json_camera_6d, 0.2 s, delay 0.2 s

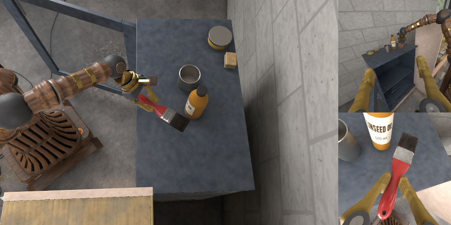R -64 -31 968, 49 52 70, -41 85 -34, 22. L -511 -475 949, 80 60 -3, -55 71 -44, 100. Camera 1492, 7 -34 -94
{"right": {"position": [-0.064, -0.031, 0.968], "rotation": [0.771, 0.126, -0.625, -0.412, 0.846, -0.338], "gripper": 0.022}, "left": {"position": [-0.511, -0.475, 0.949], "rotation": [0.242, -0.375, -0.895, -0.547, 0.709, -0.445], "gripper": 0.100}}

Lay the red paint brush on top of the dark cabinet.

{"right": {"position": [-0.013, 0.048, 0.983], "rotation": [0.760, 0.139, -0.635, -0.433, 0.837, -0.335], "gripper": 0.013}, "left": {"position": [-0.511, -0.475, 0.949], "rotation": [0.242, -0.374, -0.895, -0.546, 0.710, -0.444], "gripper": 0.100}}
